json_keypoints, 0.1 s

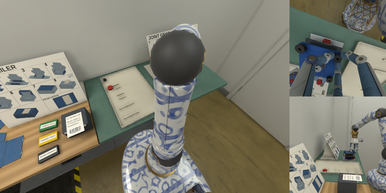R 337 -242 102, 0 0 -100, 19 98 0, 19, tips 0 -18 146, 15 8 147, -15 9 146. Base. Camera 6 117 613, 54 -27 -80, -45 -89 0
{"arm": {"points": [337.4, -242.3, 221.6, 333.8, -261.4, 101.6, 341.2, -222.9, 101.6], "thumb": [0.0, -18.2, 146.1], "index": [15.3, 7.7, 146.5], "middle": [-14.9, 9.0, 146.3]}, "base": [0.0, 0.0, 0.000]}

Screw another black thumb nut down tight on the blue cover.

{"arm": {"points": [337.4, -242.2, 221.4, 330.2, -251.4, 101.4, 344.8, -232.9, 101.4], "thumb": [0.0, -10.6, 142.6], "index": [4.8, 2.9, 140.4], "middle": [-4.8, 2.4, 140.7]}, "base": [0.0, 0.1, 0.000]}
